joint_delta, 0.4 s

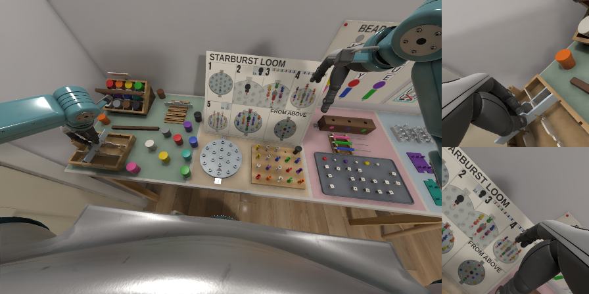R joints 65 42 -35 123 49 -108 50, 495 -222 261, 0 0 -100, 100 0 0, 96, tips 15 -12 123, 21 106 124, 4 106 125. L joints 61 79 -74 116 46 -103 129, 370 501 79, -6 4 -100, 2 -100 -5, 1, tips 15 -39 124, 21 -54 125, 4 -55 126. Torso joints 295. Base. Camera 139 8 533, 49 6 -87, 11 -99 0

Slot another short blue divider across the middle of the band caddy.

Rt500500500 L497490498484502499496499t501498499i500502499m500501499 B500500500
